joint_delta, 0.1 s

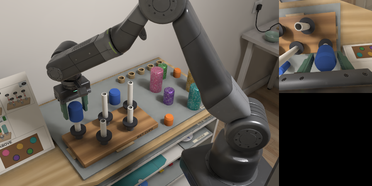R joints -61 44 78 0 58 41, 380 445 159, 0 0 -100, -34 94 0, 64. Torso joints 532. Base. Camera -401 497 839, 74 -27 -62, -32 -95 3

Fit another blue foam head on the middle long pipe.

R500491494500514500500 B500500500
